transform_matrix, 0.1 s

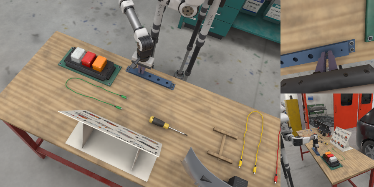R 541 -179 31, -1 1 -100, -20 -98 0, 8. Base. Camera 1334 -111 1106, -52 -4 -86, -20 98 8
matrix: 0.980 -0.200 -0.006 0.541 -0.200 -0.980 0.005 -0.179 -0.007 -0.004 -1.000 0.031; gripper: 0.008
base: 0.000 0.000 0.000

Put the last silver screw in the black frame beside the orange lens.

matrix: 0.980 -0.201 -0.005 0.541 -0.201 -0.980 0.003 -0.179 -0.005 -0.002 -1.000 0.040; gripper: 0.007
